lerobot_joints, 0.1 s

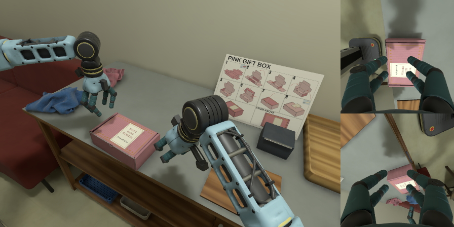R joints 66 47 -55 113 83 -86 -94, 475 -108 185, 19 38 -91, -90 44 0, 39, tips 19 -28 131, 19 28 131, -19 28 132, -19 -28 132. L joints 99 47 -91 95 96 -95 -133, 502 207 186, 0 0 -100, 100 -2 0, 40, tips 19 29 131, 19 -28 131, -19 -28 131, -19 28 131. Torso joints 659. Base. Camera 151 -272 614, 68 38 -63, 52 -85 5
{"right_j1.pos": 65.9, "right_j2.pos": 47.4, "right_j3.pos": -55.0, "right_j4.pos": 113.4, "right_j5.pos": 82.9, "right_j6.pos": -86.4, "right_j7.pos": -94.4, "right_grip.pos": 35, "right_thumb_x.pos": 18.8, "right_thumb_y.pos": -27.8, "right_thumb_z.pos": 131.2, "right_index_x.pos": 18.6, "right_index_y.pos": 27.7, "right_index_z.pos": 131.3, "right_middle_x.pos": -18.6, "right_middle_y.pos": 28.1, "right_middle_z.pos": 131.5, "right_ring_x.pos": -18.6, "right_ring_y.pos": -27.6, "right_ring_z.pos": 131.5, "left_j1.pos": 98.8, "left_j2.pos": 46.5, "left_j3.pos": -90.9, "left_j4.pos": 94.8, "left_j5.pos": 96.5, "left_j6.pos": -94.6, "left_j7.pos": -132.7, "left_grip.pos": 36, "left_thumb_x.pos": 18.6, "left_thumb_y.pos": 28.5, "left_thumb_z.pos": 131.2, "left_index_x.pos": 18.6, "left_index_y.pos": -28.0, "left_index_z.pos": 130.9, "left_middle_x.pos": -18.6, "left_middle_y.pos": -27.7, "left_middle_z.pos": 131.3, "left_ring_x.pos": -18.6, "left_ring_y.pos": 28.1, "left_ring_z.pos": 131.1, "t1.pos": 659.1, "forward.pos": 0.0, "left.pos": 0.0, "turn_left.pos": 0.0}

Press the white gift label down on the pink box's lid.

{"done": true}
